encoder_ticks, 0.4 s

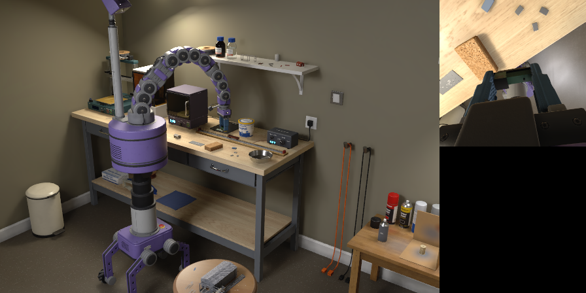R joints 28 15 -1 24 3 13 -10, 493 -230 1038, 0 0 -100, -32 -95 0, 50. Torso joints 226. Base. Camera -1522 -2325 2040, 64 68 -36, 73 -69 -1
2365,2216,2037,2321,2078,2198,1933,50,226,0,0,2048

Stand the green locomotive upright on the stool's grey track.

2365,2216,2038,2321,2078,2198,1933,40,226,-58,-97,2048
